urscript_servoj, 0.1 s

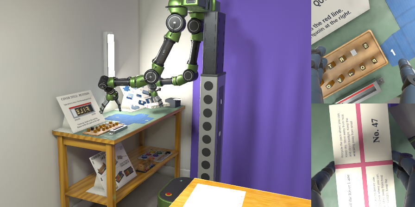R joints 6 1 82 -40 -56 -150, 476 -370 66, -19 -34 -92, -87 49 0, 92, tips 0 -55 145, 12 55 147, -12 55 147. L joints 13 18 69 37 -108 40, 573 240 116, 23 -15 -96, -59 -80 -1, 126, tips 0 75 145, 12 -74 147, -12 -74 147. Torso joints 746. Base. Camera -692 2249 618, 40 -90 -19, -91 -41 1
servoj([0.1008, 0.0131, 1.4299, -0.6969, -0.9827, -2.6141]) # right
rq_move(68) # right
set_thumb([0.000, -0.055, 0.145]) # right
set_index([0.012, 0.055, 0.147]) # right
set_middle([-0.012, 0.055, 0.147]) # right
servoj([0.2244, 0.3200, 1.2111, 0.6451, -1.8891, 0.7010]) # left
rq_move(0) # left
set_thumb([0.000, 0.075, 0.145]) # left
set_index([0.012, -0.074, 0.147]) # left
set_middle([-0.012, -0.074, 0.147]) # left
set_torso([0.746])
set_base([0.000, 0.000, 0.0000])

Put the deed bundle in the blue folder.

servoj([0.0670, 0.0062, 1.4413, -0.6976, -0.9918, -2.6113]) # right
rq_move(99) # right
set_thumb([0.000, -0.018, 0.141]) # right
set_index([0.012, 0.023, 0.145]) # right
set_middle([-0.012, 0.025, 0.145]) # right
servoj([0.2248, 0.3193, 1.2119, 0.6452, -1.8892, 0.7006]) # left
